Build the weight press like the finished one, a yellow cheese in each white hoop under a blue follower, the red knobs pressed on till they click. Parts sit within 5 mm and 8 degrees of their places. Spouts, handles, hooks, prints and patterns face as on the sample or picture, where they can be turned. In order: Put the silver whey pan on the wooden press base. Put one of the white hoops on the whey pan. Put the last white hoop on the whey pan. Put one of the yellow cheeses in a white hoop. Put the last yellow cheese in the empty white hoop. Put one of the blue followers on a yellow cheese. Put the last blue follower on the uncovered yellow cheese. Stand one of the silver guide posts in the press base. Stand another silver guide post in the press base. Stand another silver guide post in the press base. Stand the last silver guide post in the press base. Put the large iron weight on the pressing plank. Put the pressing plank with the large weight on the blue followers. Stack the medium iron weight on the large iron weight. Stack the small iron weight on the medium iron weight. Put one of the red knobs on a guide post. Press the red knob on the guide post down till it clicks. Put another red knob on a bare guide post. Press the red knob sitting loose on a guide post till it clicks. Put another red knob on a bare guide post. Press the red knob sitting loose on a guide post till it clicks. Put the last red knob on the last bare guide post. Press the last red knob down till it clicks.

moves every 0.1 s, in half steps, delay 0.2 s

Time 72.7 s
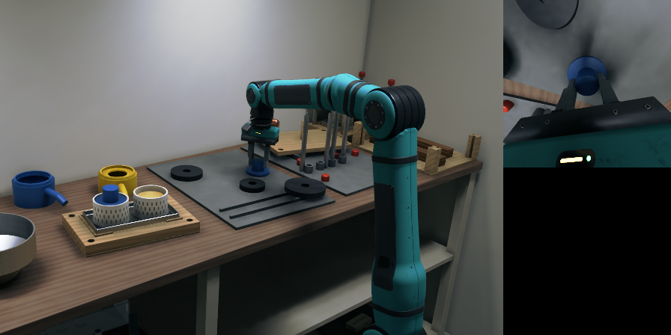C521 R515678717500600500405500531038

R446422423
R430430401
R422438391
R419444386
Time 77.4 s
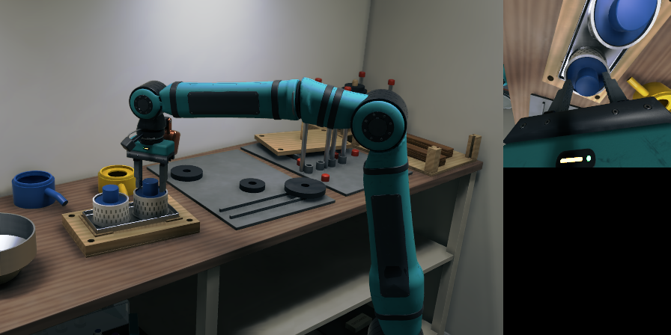C521 R444660620500600500405500531055

R528416575
R551426599
R572436605500500500497
R589444606
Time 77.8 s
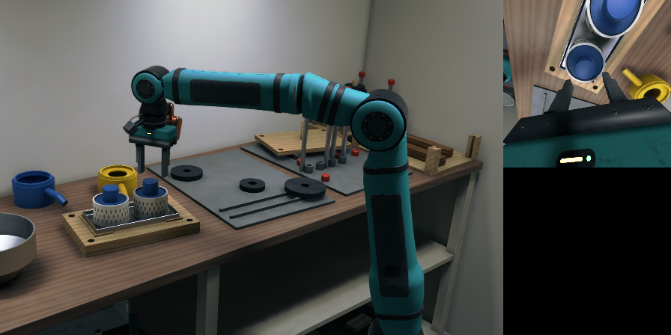C521 R446648627500600500405500531055

R598450603
R604456601
R608460600502500499495
R610462599
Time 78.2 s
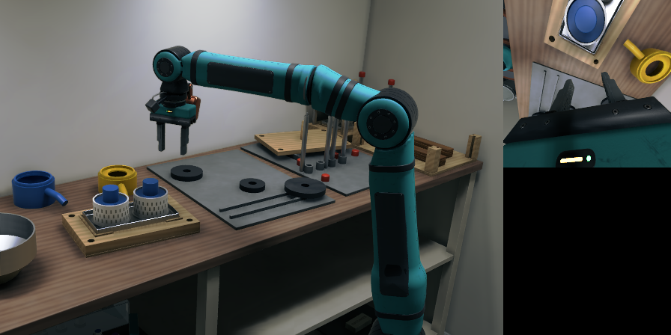C521 R459640644500600500405500531052

R611462597
R613464596
R613464596500500500496
R615466595
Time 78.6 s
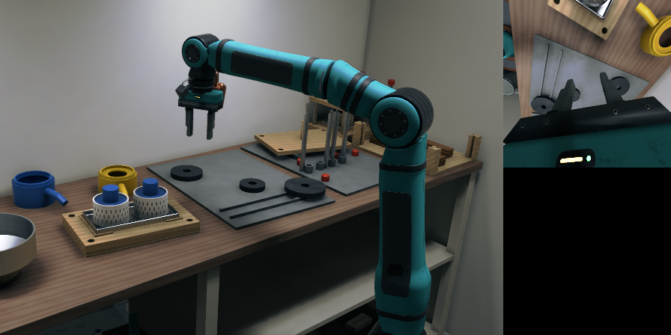C521 R476634660500600500405500531047

R615468595500500500497
R615472595
R617472595
R617474595
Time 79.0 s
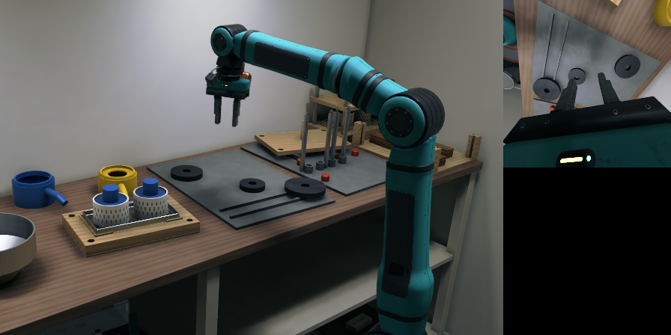C521 R493629675499600499405500531040

R617474595502500499496
R617476595
R617478597
R617482597
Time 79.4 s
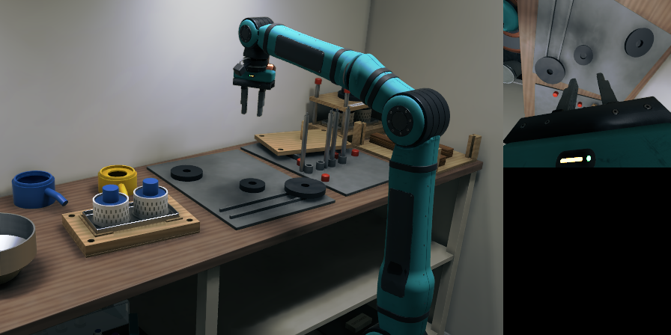C521 R511625690499600499405499531036

R615484597
R615486597
R614490598
R609498597
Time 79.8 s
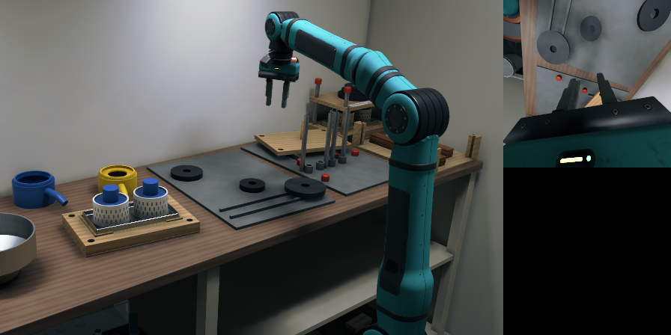C521 R529623705499600500405499531036

R600506590
R580514571
R556520551
R532520528
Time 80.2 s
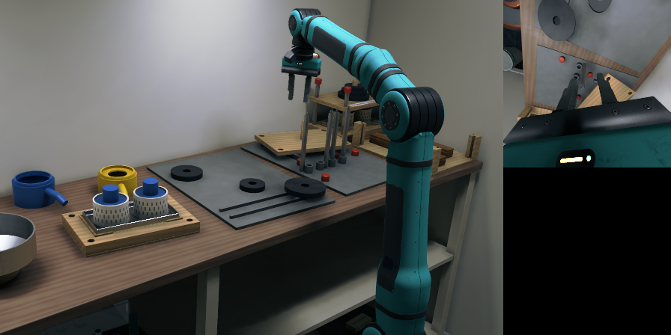C521 R546623720499600499405499531036

R514520512
hold
R502506499
hold
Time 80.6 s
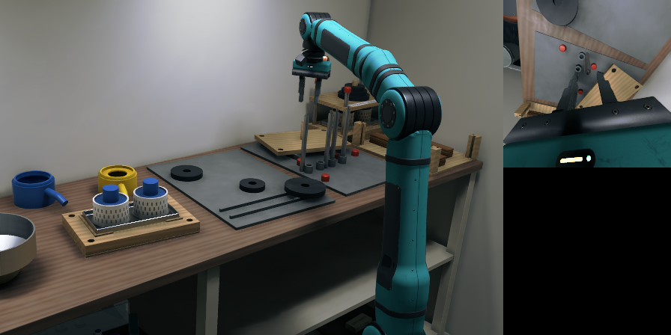C521 R551626725499600500405499531036

hold
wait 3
R499498496
R497498497
hold
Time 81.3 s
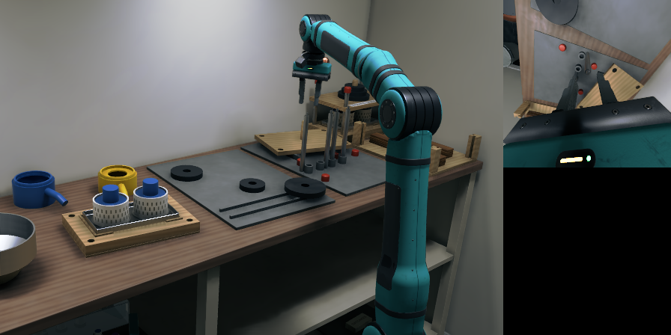C521 R552627726500600500405500531036

hold
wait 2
R501506497500492500500
R501518497500482500500
R501534497500474500500
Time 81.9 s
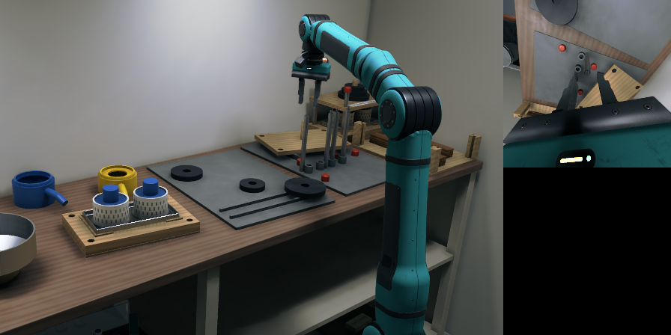C521 R551627725500600500405500531036

R499548498500472500500
R500562498500478500500
R500570498
R500566498
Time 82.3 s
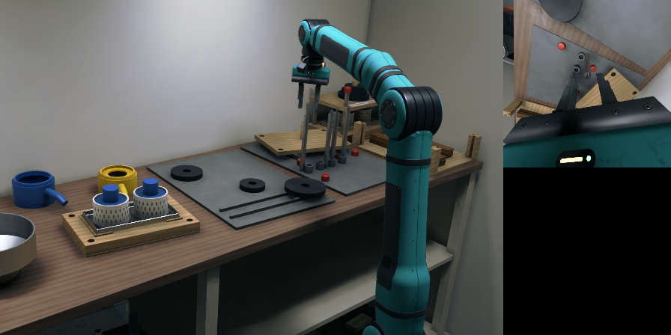C521 R551633725500600500402500518036

R502552498
R502532498
R502516498
hold
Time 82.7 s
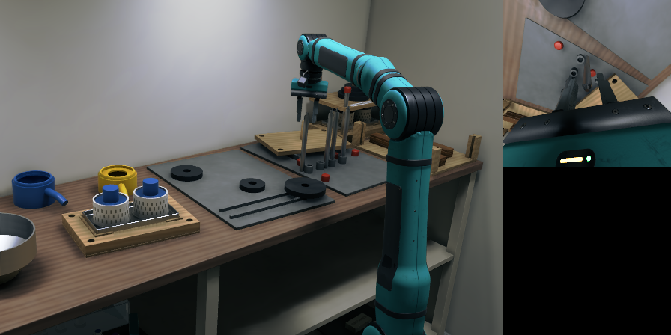C521 R551643726500600500401500514036

R500500498502500500464
hold
hold
hold
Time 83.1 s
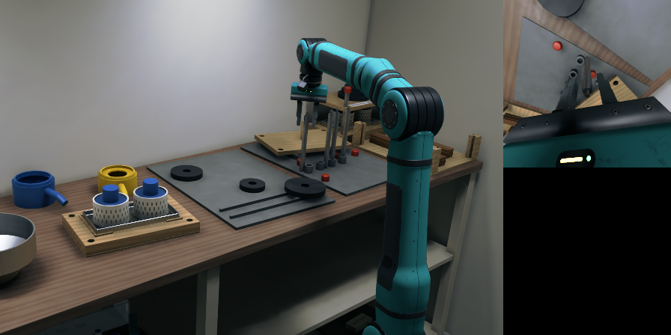C521 R551645726500600500401500514017

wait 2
R499466496
R492436489
R471418464
R444422435
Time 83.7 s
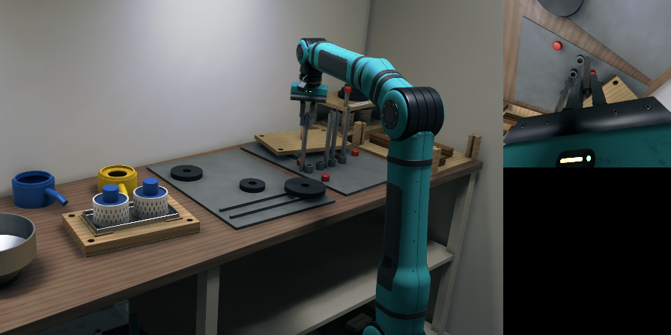C521 R551643725500600500401500514015

R422438410
R410454396
R405468388
R405476384
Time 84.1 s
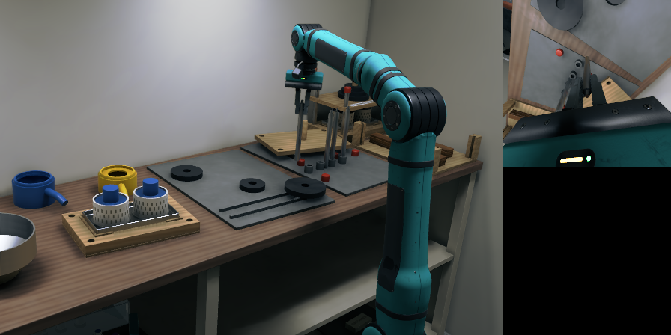C521 R542631716500600501401500514015

R402482383
R404484380
R404484380
R406484380
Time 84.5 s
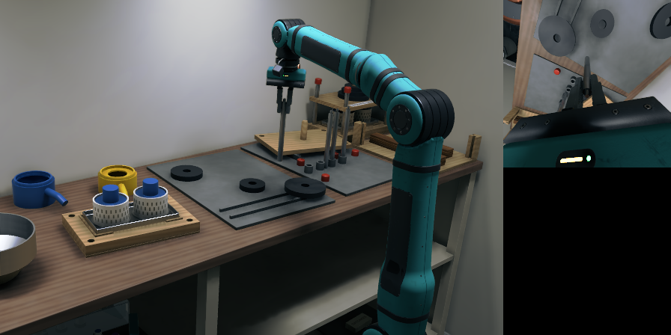C521 R527628698500600501401500514015

R406484380
R406486380
R406486380
R406486380
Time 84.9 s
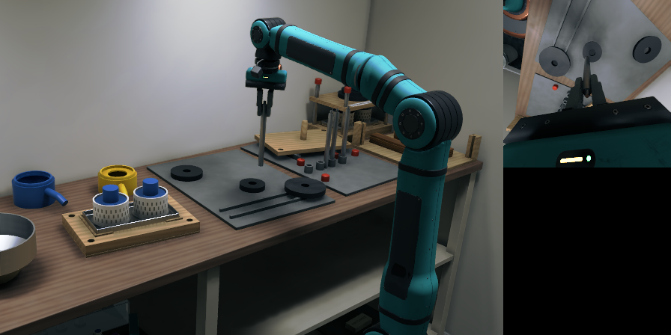C521 R512625680500600501401500514015

R406484380
R406484380
R406484380
R404486380
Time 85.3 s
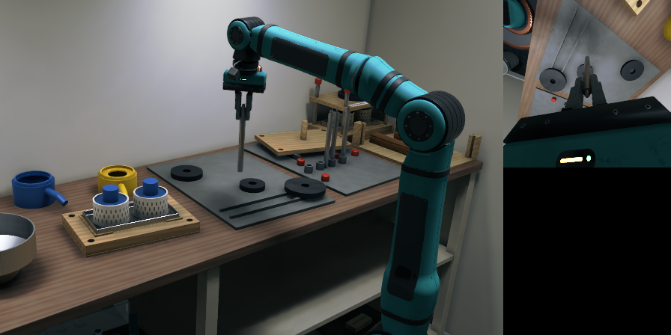C521 R497623661500600501401500514015

R404486382
R402486383
R403486385
R401486385
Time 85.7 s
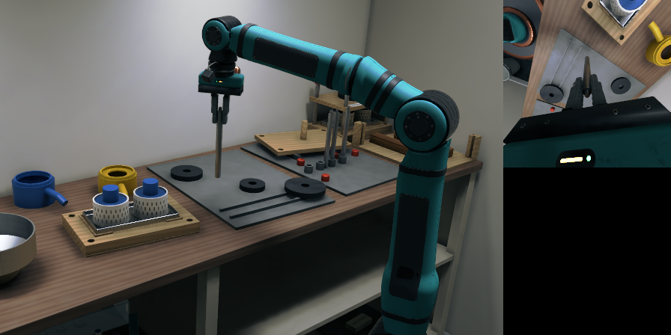C521 R481621643500600501401500514015

R399484385
R399486387
R397488388
R395490390
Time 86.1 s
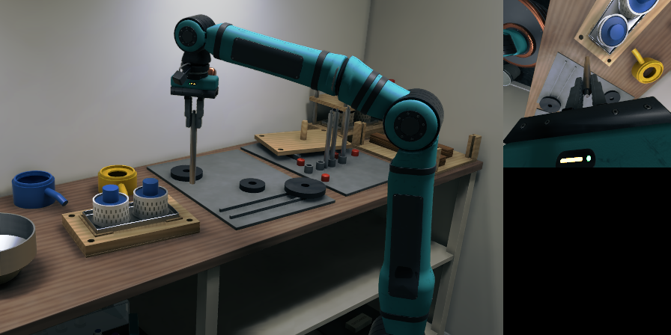C521 R465619625500600501401500514015

R392496392
R390502395
R388508397
R389512399
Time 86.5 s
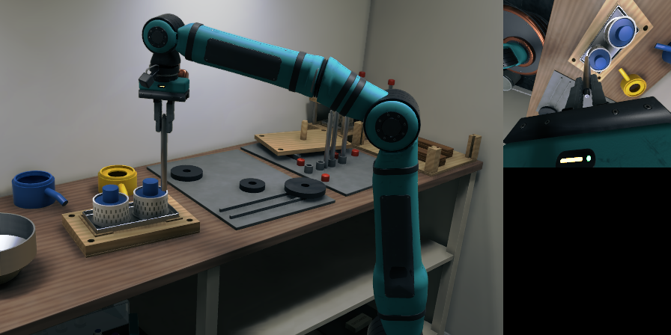C521 R448618608500600501401500514015

R391528403
R394544408
R399558418
R409562428
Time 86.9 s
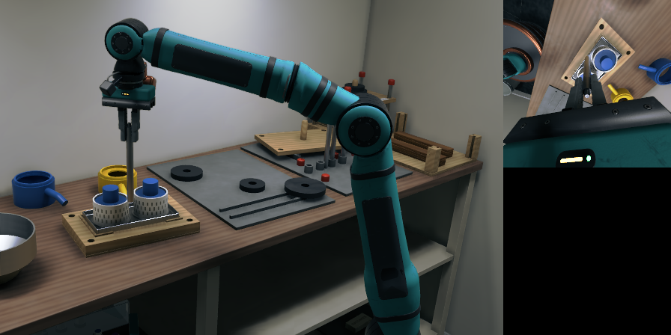C521 R430621592500600501401500514015

R429558443
R452548460
R475534477
R490524489
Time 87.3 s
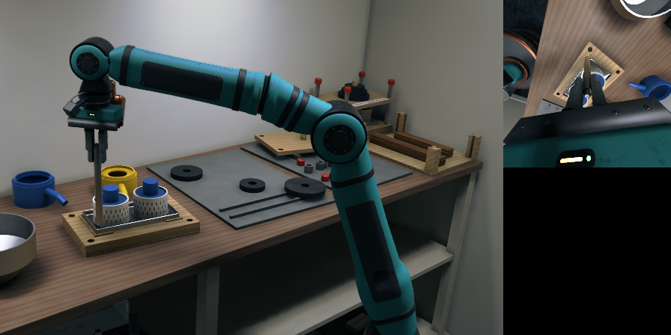C521 R416631581500600501401500514015

hold
hold
hold
R502498500
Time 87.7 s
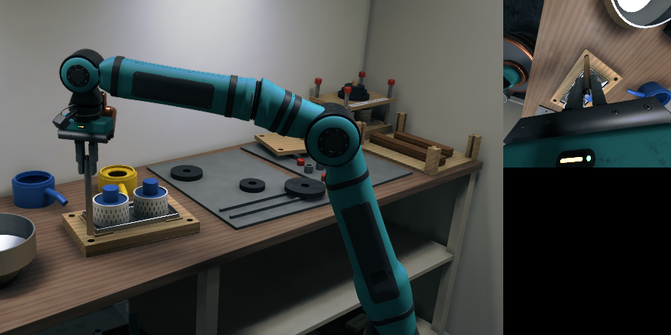C521 R414636579500600500401500514015

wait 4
R504496499
R506496501
hold
R504496499
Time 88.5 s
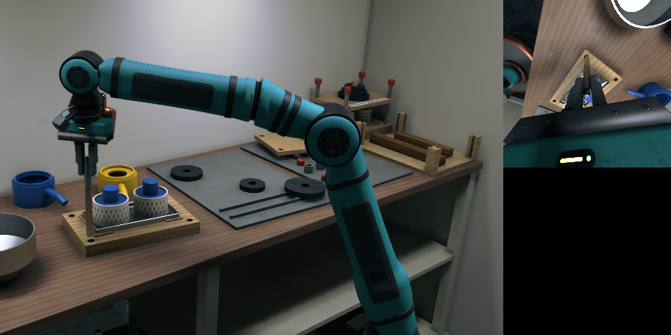C521 R414636580500600500401500514015

hold
hold
R504510497
R506522497
R506530497
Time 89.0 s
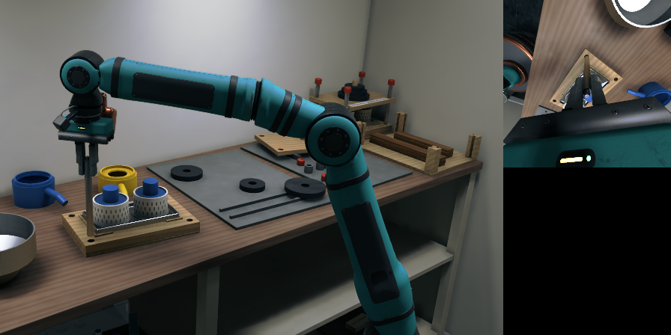C521 R414636580500600500401500514015

R504526497
R504516499
hold
hold
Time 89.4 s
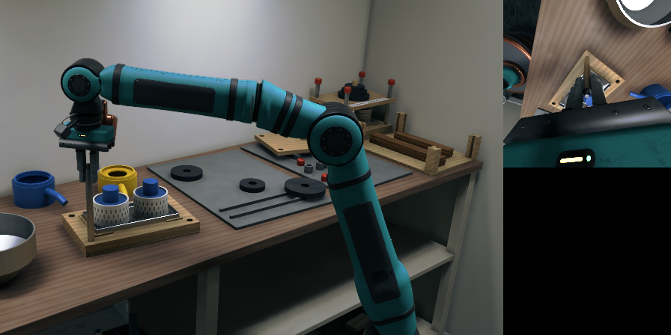C521 R414640579500600500401500514015

hold
R502512500
R502522500
R502528500
R502528500
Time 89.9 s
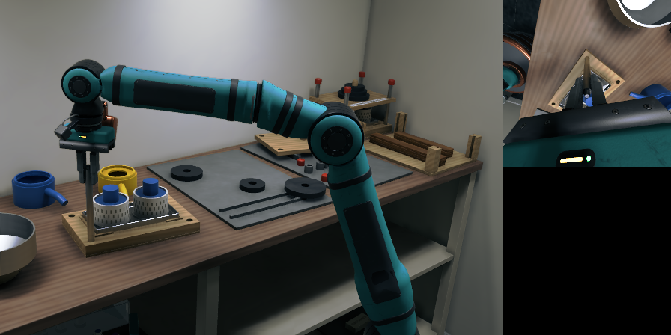C521 R414641579500600500401500514015

R502526500
R502524500
R500530500
R500536500
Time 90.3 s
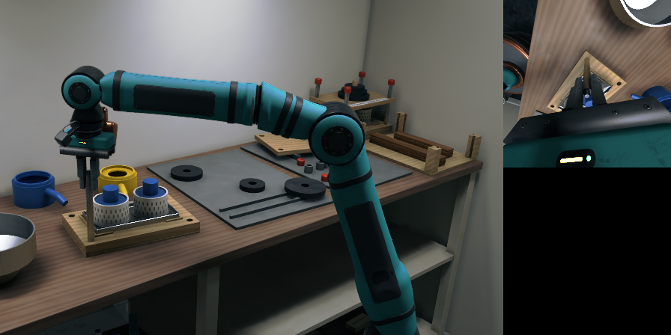C521 R414645579500600500401500514015

R498536500
hold
hold
hold
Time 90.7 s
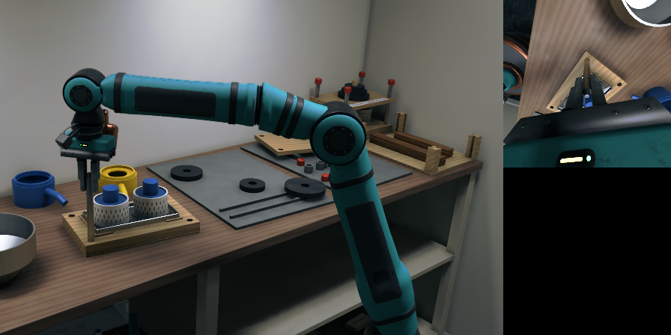C521 R415646579499600500401499514015

hold
hold
R502516498
R502498500
R504494499
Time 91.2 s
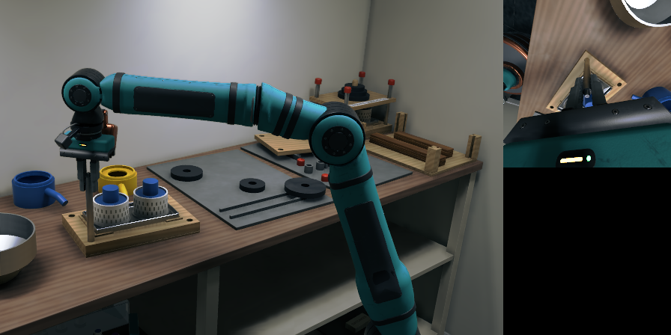C521 R414646580500600500401500514015

R504494499
hold
hold
hold
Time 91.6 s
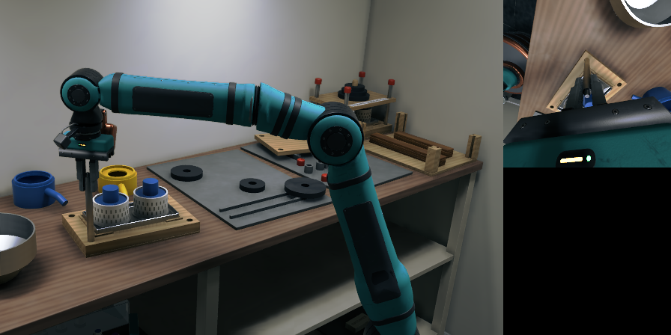C521 R414646580500600500401500514015

hold
R504494499500500500519
hold
hold
hold
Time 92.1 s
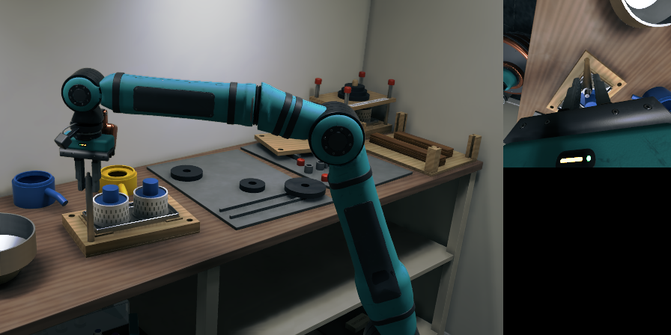C521 R414645580500600500401500514034

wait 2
R502466498
R505434503
R507404521
R517394548
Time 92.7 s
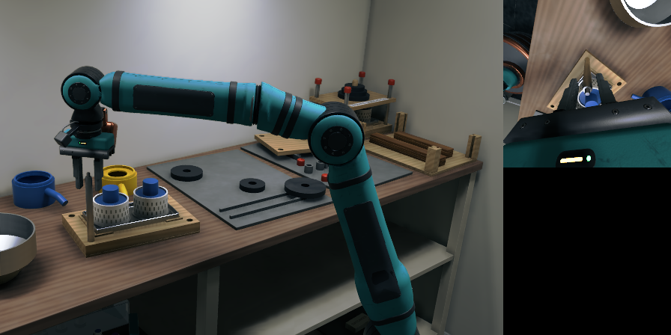C521 R414642580500600500401500514034

R537412577
R561436598
R582458609
R595468612
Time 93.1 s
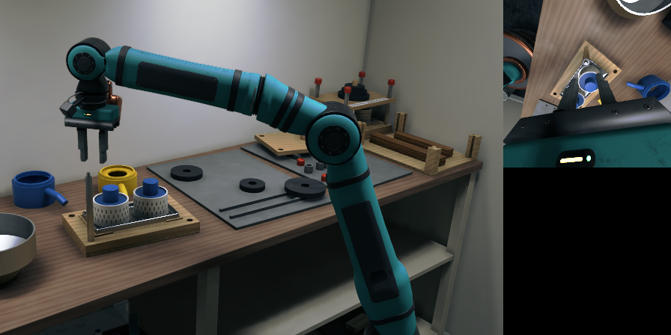C521 R418628590500600500401500514034

R601476611
R604480608
R608482608
R610482605
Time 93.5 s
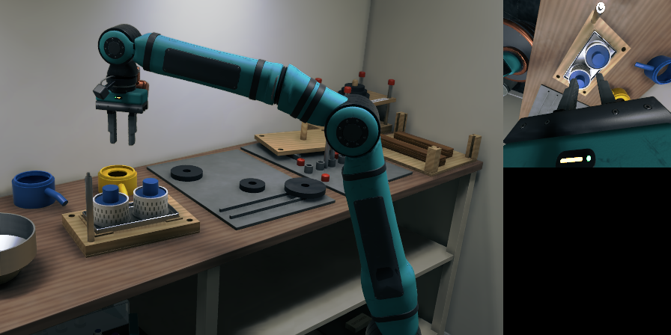C521 R433624607500600499401500514034

R612484603
R612484603
R612486603
R612486603
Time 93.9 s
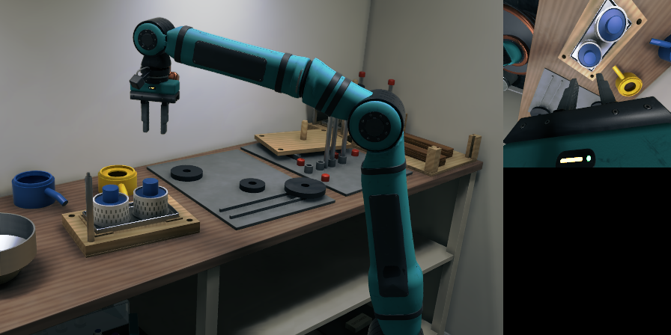C521 R450621624500600499401500514034

R613488601
R613488601
R615490601
R615490601
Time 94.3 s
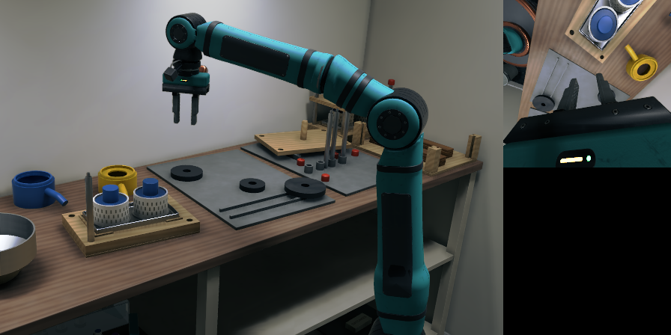C521 R468620641500600499401500514034

R615492601
R616492601
R615492601
R615492601
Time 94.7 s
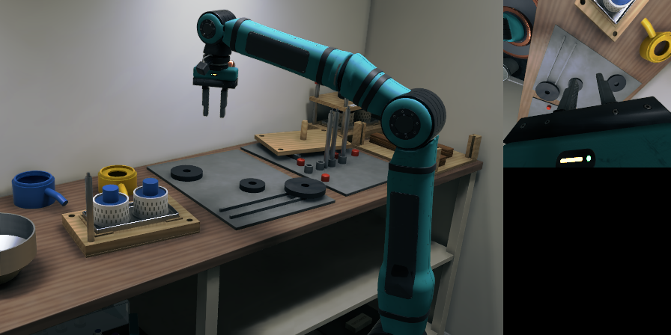C521 R485619657500600499401500514034

R615492601
R616494601
R615494601
R616496601502500500503
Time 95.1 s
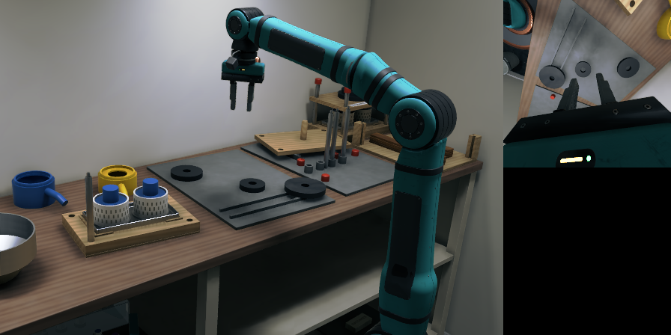C521 R503618673500600499401500514034

R616498603
R616498603
R614498603
R614498601
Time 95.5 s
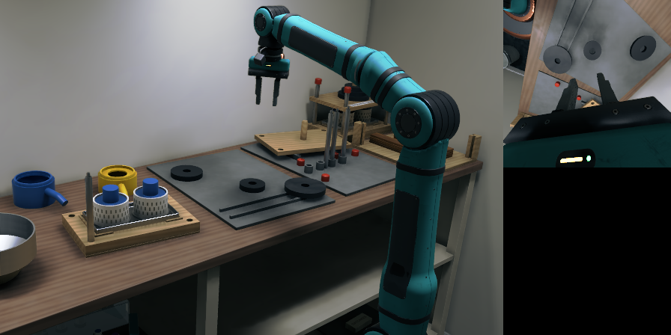C521 R521618689499600500401499514037

R614498601
R616500600
R616502603
R614504603
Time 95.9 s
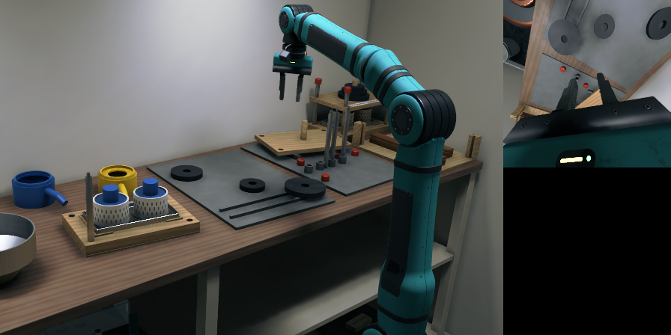C521 R539618705499600500401499514037

R614504603
R612504603
R614506603
R612508603
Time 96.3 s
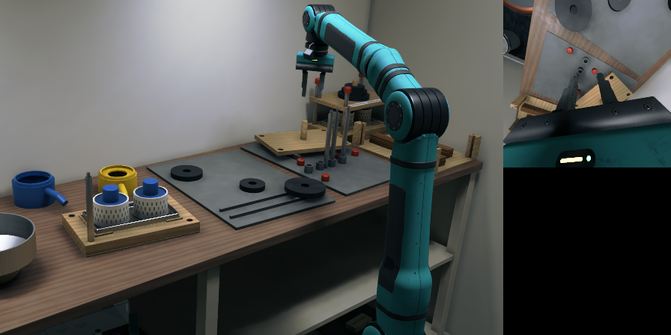C521 R557619721499600500401499514037

R612510603
R610514601
R605518598
R596526589
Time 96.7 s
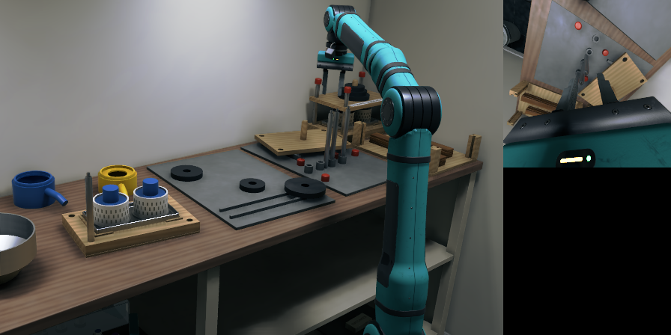C521 R574621737499600500401499514037

R570534565
R544538540
R521536517
R507526505
